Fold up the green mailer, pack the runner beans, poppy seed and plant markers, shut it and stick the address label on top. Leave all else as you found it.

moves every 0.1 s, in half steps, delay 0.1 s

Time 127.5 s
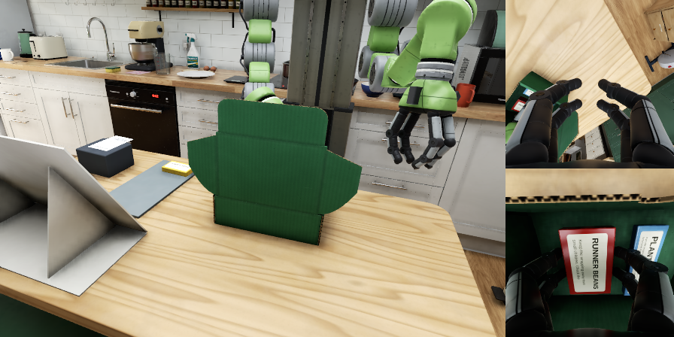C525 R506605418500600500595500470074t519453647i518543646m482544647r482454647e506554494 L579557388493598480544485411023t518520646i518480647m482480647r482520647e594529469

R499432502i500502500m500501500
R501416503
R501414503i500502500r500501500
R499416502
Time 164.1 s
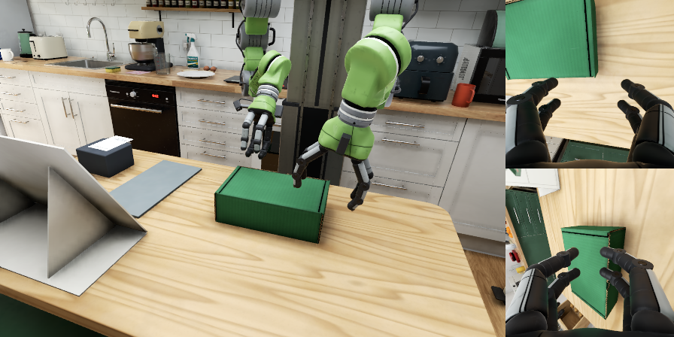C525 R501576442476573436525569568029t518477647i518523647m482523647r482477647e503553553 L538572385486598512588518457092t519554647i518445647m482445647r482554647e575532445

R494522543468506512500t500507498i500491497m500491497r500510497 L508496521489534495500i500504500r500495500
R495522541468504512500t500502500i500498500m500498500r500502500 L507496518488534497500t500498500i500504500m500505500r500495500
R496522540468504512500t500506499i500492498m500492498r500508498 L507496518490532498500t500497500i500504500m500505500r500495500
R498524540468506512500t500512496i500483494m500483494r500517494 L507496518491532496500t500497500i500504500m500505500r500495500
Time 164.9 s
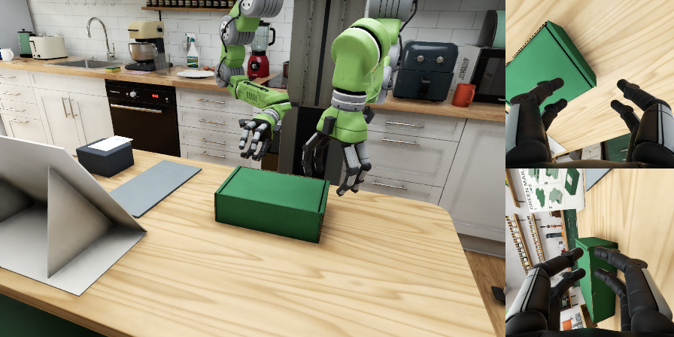C525 R499584459461533414513595530018t518482646i518516646m482516646r482483646e479549573 L541570393494600501555504417078t519548647i518454647m482456647r482542647e577534457

L509496519490532498500t500497500i500504500m500505500r500495500
L511496520491532496500t500496500i500505500m500505500r500495500
L509496519491534496500t500495500i500505500m500505500r500495500
R501498503 L509498519490534498500t500495500i500505500m500505500r500495500
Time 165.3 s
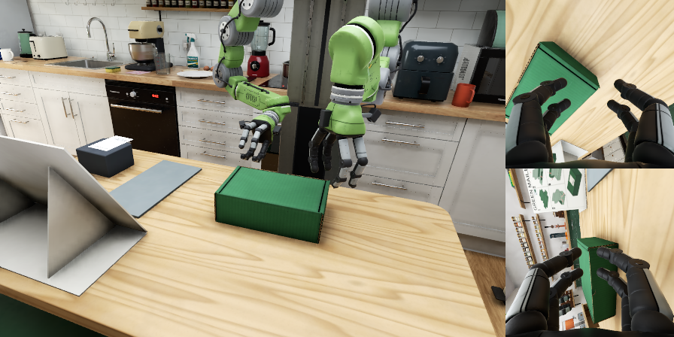C525 R499584459460531413513595528022t518481647i518519646m482519646r482481647e477549573 L543569397496600494532495405068t519543647i518459647m482462647r482537647e579536463

L509496519490532498500t500495500i500505500m500505500r500495500
L509496519489532495500t500495500i500505500m500505500r500495500
L508496521489534495500t500495500i500505500m500505500r500495500
L509496519490534498500t500495500i500505500m500505500r500495500
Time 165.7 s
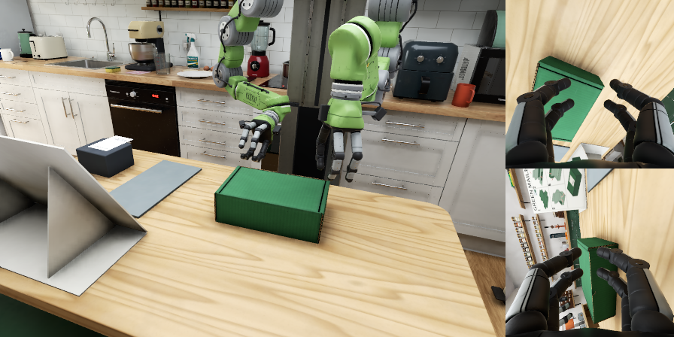C525 R499584459460531413513595528022t518481647i518519646m482519646r482481647e477549573 L545569401496599486507487401055t519536647i518465647m482468647r482531647e581538469

L509496519490532498500t500495500i500505500m500505500r500495500
L511498520491532496500t500495500i500506500m500505500r500495500
L509496519489534495500t500495500i500506500m500505500r500495500
L507496518490532498500t500495500i500506500m500505500r500495500
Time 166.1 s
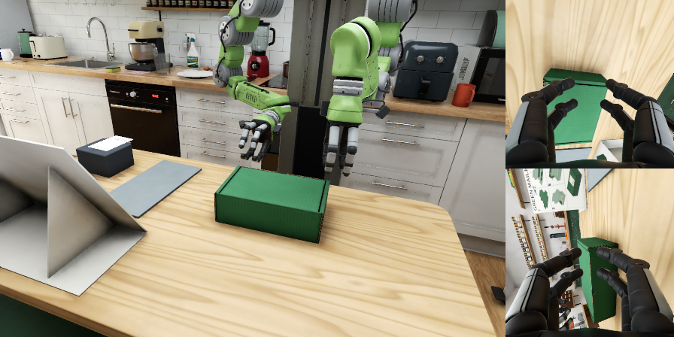C525 R499584459460531414513595528022t518481647i518519646m482519646r482481647e477549573 L546568404494598480481479404043t519530647i518471647m482474647r482525647e584540476

L506496511494518499500t500495500i500506500m500505500r500495500
L505498504498506499500t500495500i500506500m500505500r500495500
Lt500495500i500506500m500505500r500495500
Lt500495500i500506500m500505500r500495500
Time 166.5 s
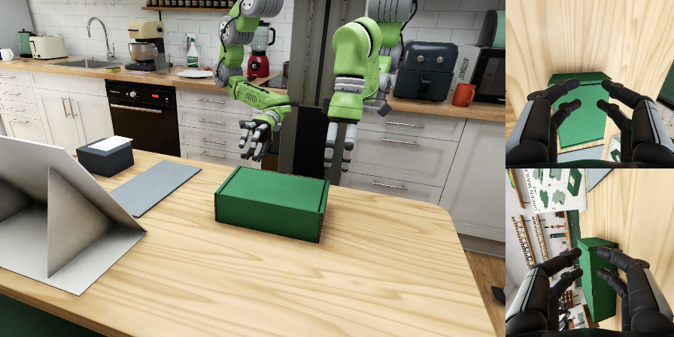C525 R499584459460531414513595528022t518481647i518519646m482519646r482481647e477549573 L547567406492597477469476408029t519523647i518478647m482480647r482519647e586542480

Lt500495500i500506500m500505500r500495500
Lt500495500i500506500m500505500r500495500
L502500501t500495500i500506500m500505500r500495500
R502498501 L500502500t500495500i500506500m500506500r500495500
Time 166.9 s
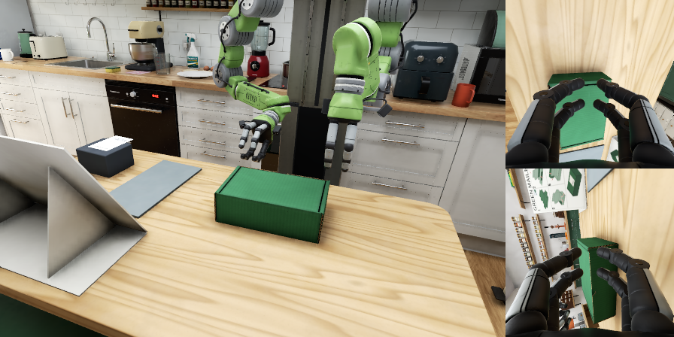C525 R499584459460531414513595528022t518481647i518519646m482519646r482481647e477549573 L547567406492597477470476408015t519517647i518485647m482486647r482513647e586542480

Lt500495500i500506500m500506500r500495500
R500500500 Lt500495500i500506500m500506500r500494500
R500500500 Lt500495500i500506500m500506500r500495500
Lt500495500
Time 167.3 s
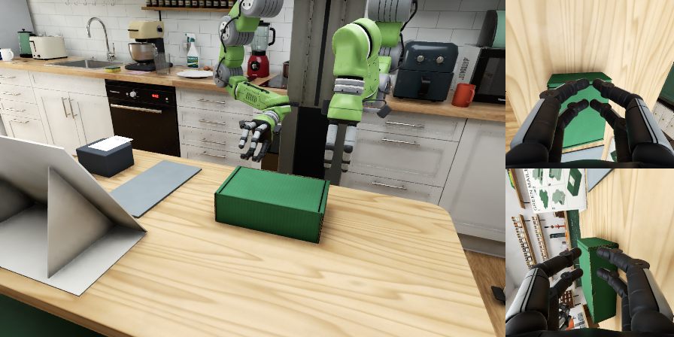C525 R499584459460531414513595528022t518481647i518519646m482519646r482481647e477549573 L547568406492597477470476408002t519510647i518492647m482492647r482507647e586542480

Lt500495500i500503499 B500498500
Lt500496498i500507497m500508497r500492497 B499493500
Lt500495498i500509496m500509496r500491496 B498485500
Lt500496498i500507497m500508497r500492497 B498477501
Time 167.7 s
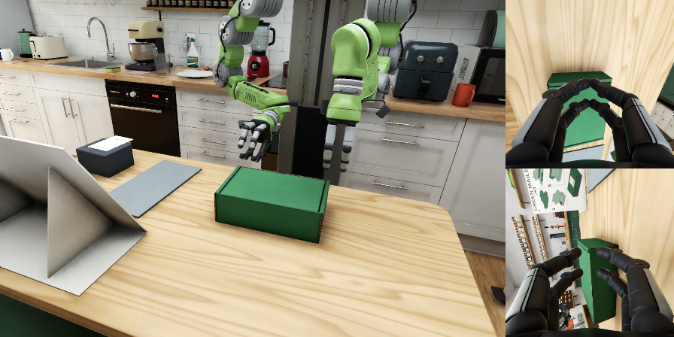C525 R498584460460531414513595528022t518481647i518519646m482519646r482481647e476549573 L546568406492597477470476408000t519507647i518494647m482494648r482506647e585542480

B497470501
B496464501
Lt500497498m500507497r500493497 B496458501
B495451502
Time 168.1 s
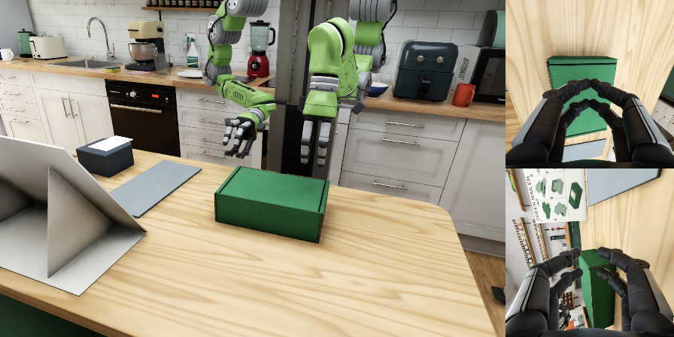C525 R485584466461531413513595528022t518481647i518519646m482519646r482481647e465549579 L533568413492597477470476408000t519507647i518495647m482494648r482506648e574542486

Li500506497 B495447502
Lm500506497r500494497 B494443501
B494441501
Li500505498 B494438502
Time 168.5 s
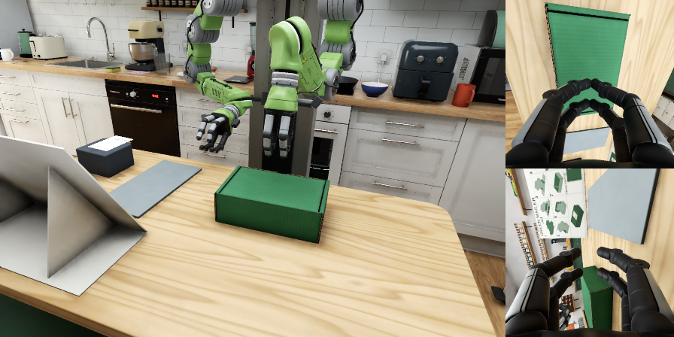C525 R463584476461531413513595528022t518481647i518519646m482519646r482481647e444549588 L512568423492597477470476408000t519508646i518495647m482494647r482506647e553542496

B494437502
B493437502
Lt500497499m500505497r500495497 B493438502
B494439502
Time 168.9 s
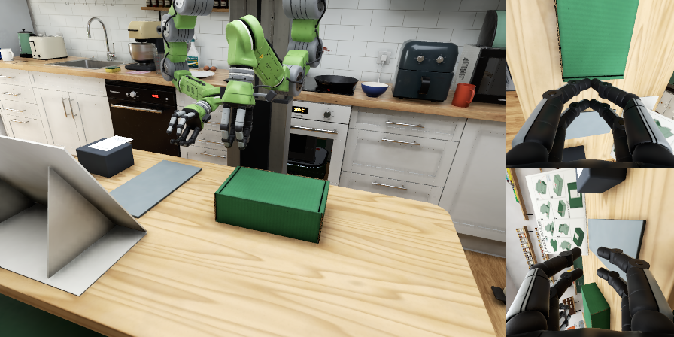C525 R438584488462531413513595528022t518481647i518519646m482519646r482481647e419549600 L487568435493597477471476407000t519508646i518495647m482494647r482506647e529542508

B495442502
Li500504498 B495446501
B495451501
B495456501
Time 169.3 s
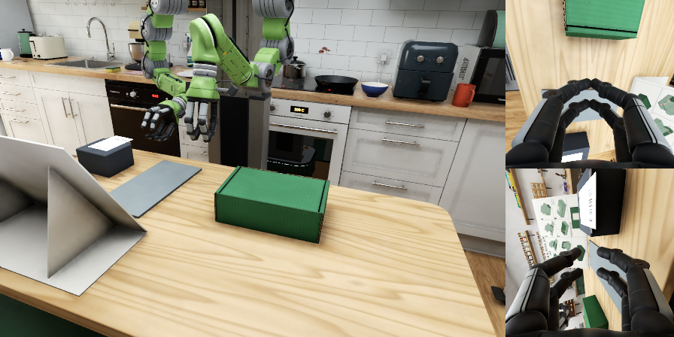C525 R415584498462531413513595528022t518481647i518519646m482519646r482481647e395549610 L465568446493597477471476407000t519508647i518495647m482494647r482506647e505542519

B496462501
R506498501 Lm500504498 B497468501
Lr500496498 B498476501
Lt500498499 B498483501
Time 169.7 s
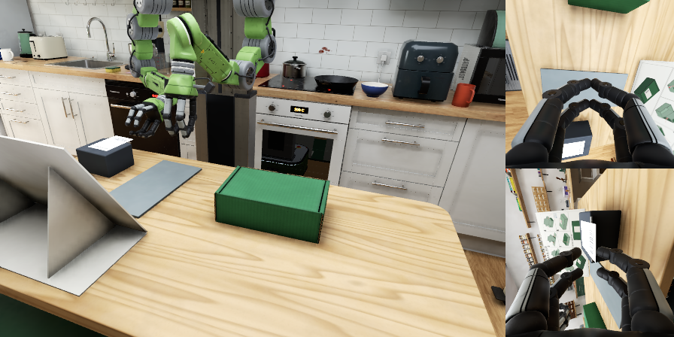C525 R401584505462531413513595528022t518481647i518519646m482519646r482481647e379549617 L451568453493597477472476407000t519508647i518495647m482494647r482506646e490542526

Lt500498498 B499491500
hold
L506500501m500504498
hold
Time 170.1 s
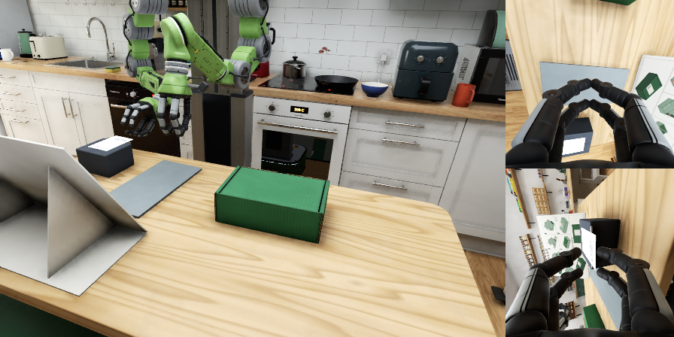C525 R398584506462531413513595528022t518481647i518519646m482519646r482481647e375550619 L448568454493597477472476407000t519508646i518495646m482494646r482506646e486542528

hold
hold
R496510498492502503500
R496522494487504505500
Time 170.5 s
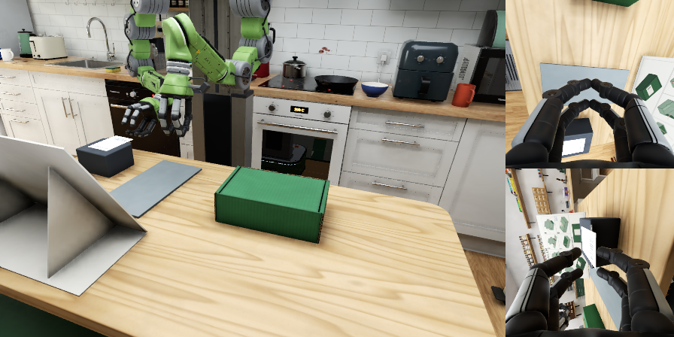C525 R399585506462530412512595527022t518481647i518519646m482519646r482481647e375549619 L448568454493597477472476407000t519508646i518495646m482494646r482506646e486542528

R498528490483502508500
R498526490483500508500
R500516496
R502504501497500501500
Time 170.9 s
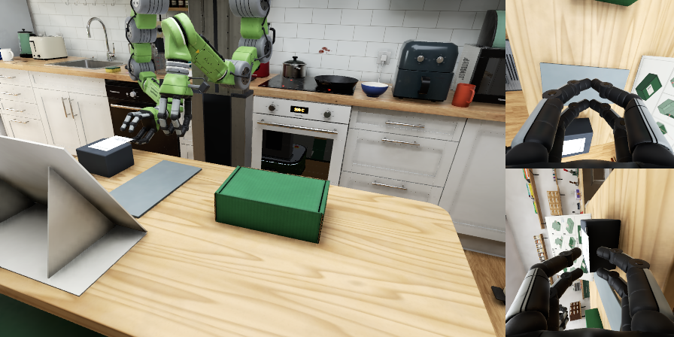C525 R397590503459518410507598516022t518481647i518519646m482519646r482481647e377553616 L448568454493597477472476407000t519508646i518495646m482494646r482506646e486542528

R502498501
hold
R500500500 Lr500497498
R497498488
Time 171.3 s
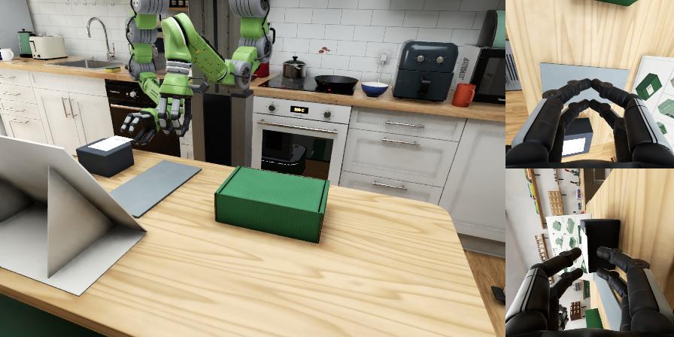C525 R398590503460517410507598516022t518481647i518519646m482519646r482481647e378553616 L448568454493597477472476407000t519508646i518495646m482494646r482506646e486542528

R491498474 Lm500503498
R489498471 Li500503498m500503498
R490500474
R494498484
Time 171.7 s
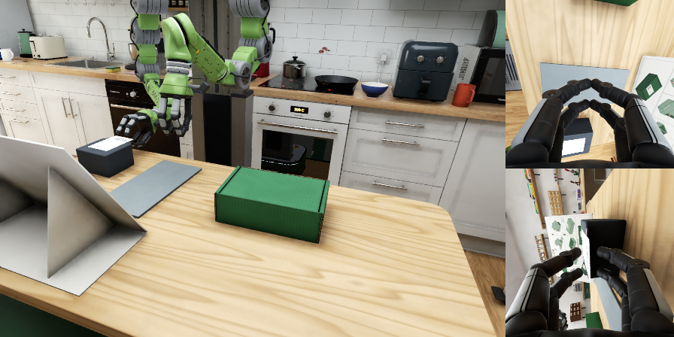C525 R395590498459517410507598516022t518481647i518519646m482519646r482481647e384555617 L448568454493597477472476407000t519508646i518495646m482494646r482507646e486542528

hold
hold
hold
Rt500505500i500495500m500495500r500505500 Lt500500501i500498501m500498501r500502501
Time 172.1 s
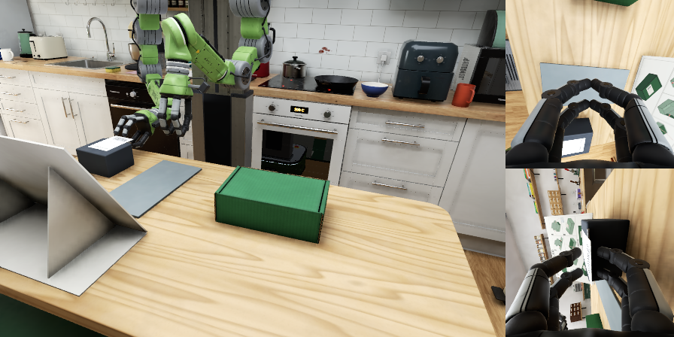C525 R395590496460517410507598516022t518481647i518519646m482519646r482481647e386555618 L448568454493597477472476407000t519508646i518495646m482494646r482507646e486542528

hold
R502500501t500505500i500495500m500495500r500505500
Rt500505500i500495500m500495500r500505500 Lt500499498i500504498m500501498r500499498
Rt500505500i500495500m500495500r500505500 Lt500490494i500517491m500514492r500486492
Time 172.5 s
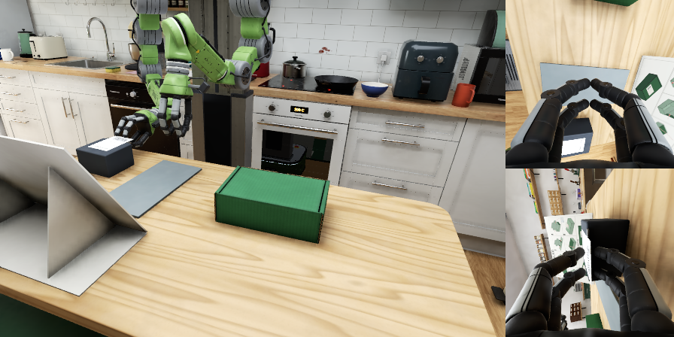C525 R395590496460517410507598516011t518486647i518514647m482514647r482486647e386555617 L448568454493597477472476407000t519508647i518493647m482492646r482508646e486542528

Rt500505500i500495500m500495500r500505500 Lt500482490i500527483m500525485r500475485
Rt500505500i500495500m500495500r500505500 Lt500483491
Rt500505500i500495500m500495500r500505500 Lt500491495i500515492m500513493r500487493
R501488503t500501499i500499499m500499499r500502499 Lt500499499i500505498m500503499r500497499
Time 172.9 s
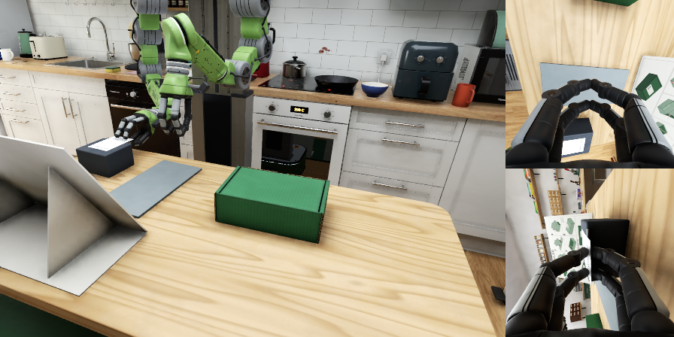C525 R395590496460517410507598516000t518492647i518508647m482508647r482492647e386555617 L448568454493597477472476407000t519506645i518496645m482495644r482505644e486542528

R501468503t500508496i500488494m500488494r500512494 Lt500502500i500500499m500498501r500501501
R502446501t500516491i500476486m500477486r500523486 Lr500501500
R501426503t500520488i500471481m500470481r500529481
R511420496i500472482m500472482r500528482 Lt500496498i500506497m500505497r500495497
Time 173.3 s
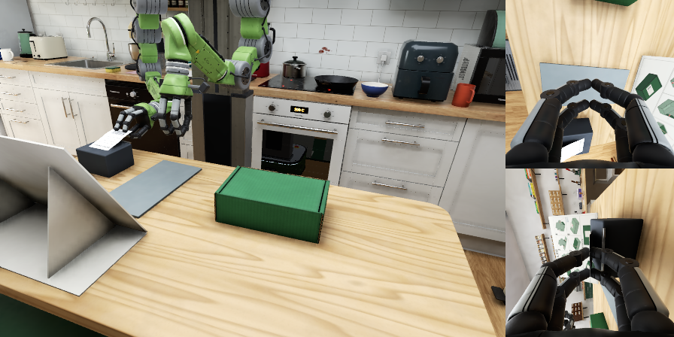C525 R395582496460518410508598516000t518495646i518506646m482506645r482495645e386554619 L448568453493597477472476407000t519509645i518495645m482492645r482507645e486542528

R528426481497496501500r500527483 Lt500488494i500517491m500517491r500483491
R546442465497494501500i500473483m500473483 Lt500481489i500527483m500526483r500474483
R560462452497494501500 Lt500488493i500518489m500517490r500483490
R568476444497492501500 Lt500496498i500508497m500507497r500493497
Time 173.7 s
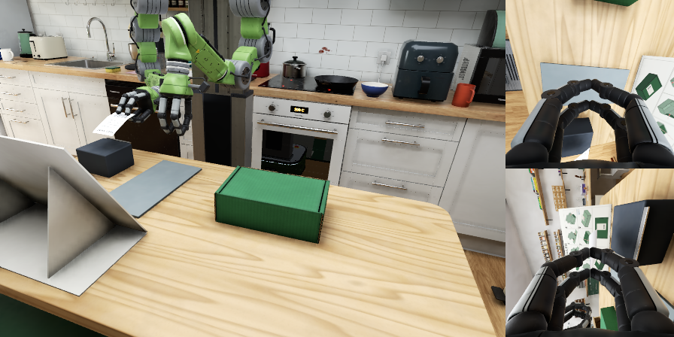C525 R402567491462517409507599515000t518495645i518506645m482505645r482495645e385554615 L448568454493597477472476407000t519507644i518497644m482495643r482505643e486542528

R570480443497490501500 Lt500503501i500498501m500497501r500503501
R571480446497490501500 Lr500503501
R571480448497490501500 Li500498500
R554484460497492501500 Lt500497498i500504498m500505498r500495498
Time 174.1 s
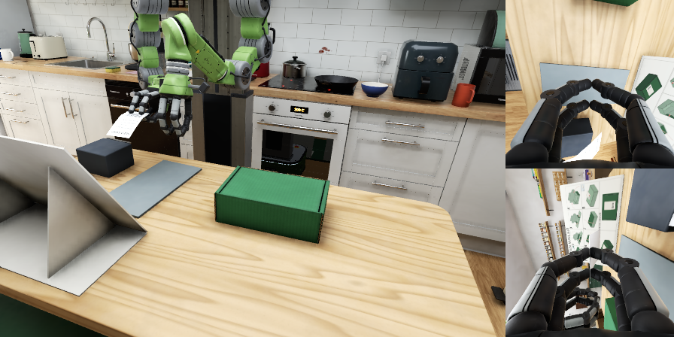C525 R417563478468514406505599513000t518495645i518506645m482505645r482495645e392559601 L448568453493597477472476407000t519510645i518495645m482492644r482508644e486542528

R525492483 Lt500488494i500517490m500518491r500483491
Lt500481490i500526483m500527484r500474484
Lt500485492i500521487m500522487r500479487
R498500504 Lt500493496i500511494m500512494r500488494
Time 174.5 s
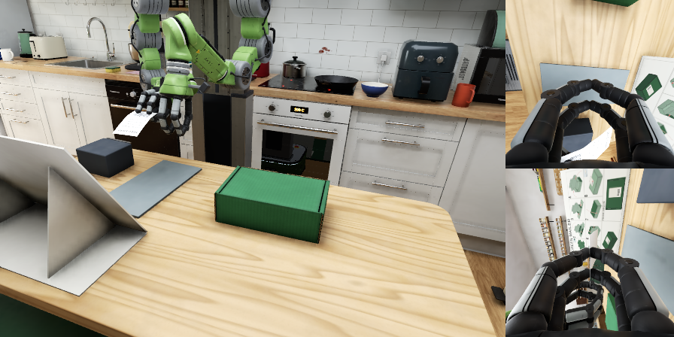C525 R423562473470513406504599513000t518495645i518506645m482505645r482495645e396561594 L448568453493597477472476407000t519507644i518497643m482495643r482505643e486542529

Lt500500499i500501500m500501500r500498500
Lt500503501i500497502m500497501r500503502
hold
R499500502
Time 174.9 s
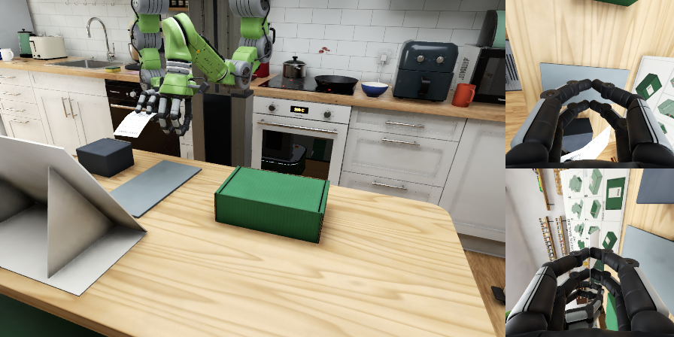C525 R422562474470513405504599513000t518495645i518506645m482505645r482495645e396561595 L448568454493597477472476407000t519510644i518495645m482492644r482507645e486542529

Lt500492496i500511494m500511494r500489494
R501500503 Lt500483492i500523486m500523487r500477487
Lt500481490i500525483m500525484r500474483
Lt500489495i500516491m500516492r500483491
Lt500497499i500507497m500506498r500493497
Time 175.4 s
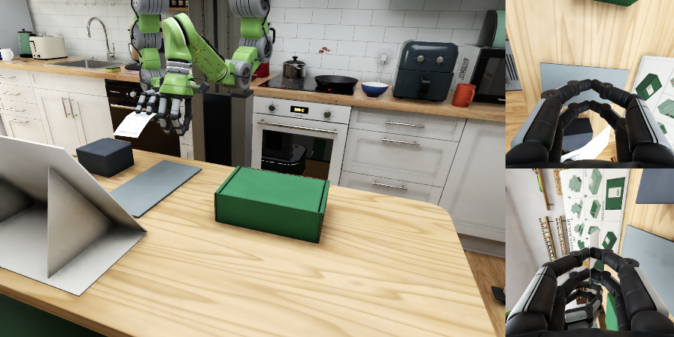C525 R422562474470513405504599513000t518495645i518506645m482505645r482495645e396561595 L448568454493597477472476407000t519507643i518497644m482495643r482505643e486542529

Lt500503501i500497501m500497502r500503501
Lt500503501r500503501
Li500498501m500498501
Lt500493497i500510495m500509495r500490495
Lt500484492i500522487m500521488r500478488
Lt500481490i500526483m500526484r500474484
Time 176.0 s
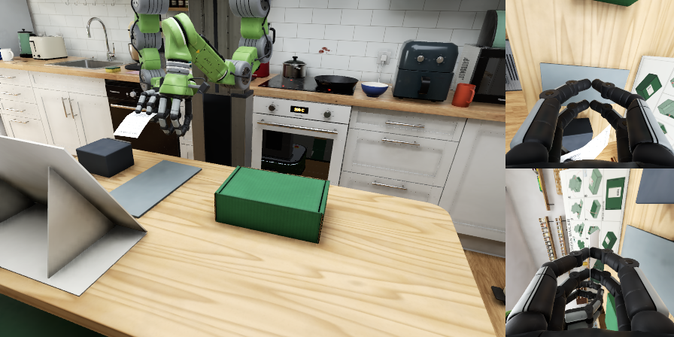C525 R422562474470513405504599513000t518495645i518506645m482505645r482495645e396561595 L448568454493597477472476407000t519509644i518495644m482493644r482507644e486542529

Lt500488494i500518490m500518491r500483491
Lt500496498i500508497m500508497r500493497
Lt500503501i500498502m500498502r500503502
Lt500503501i500498501m500497501
hold
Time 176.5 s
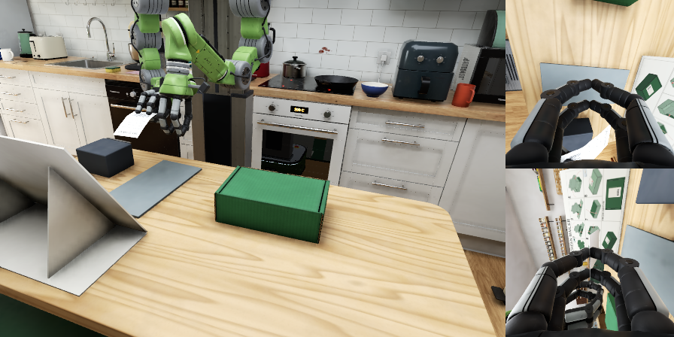C525 R422562474470513405504599513000t518495645i518506645m482505645r482495645e396561595 L448568454493597477472476407000t519509644i518495645m482493645r482507644e486542529

Lt500498499i500503498m500503498r500497498
Lt500489494i500516491m500516491r500484491
Lt500481490i500525484m500526484r500474484
Lt500484492i500521487m500522487r500478487
Lt500492496i500512494m500513494r500488494
Lt500500499i500502499m500503499r500498499
Lt500503501i500496502m500497502r500503502
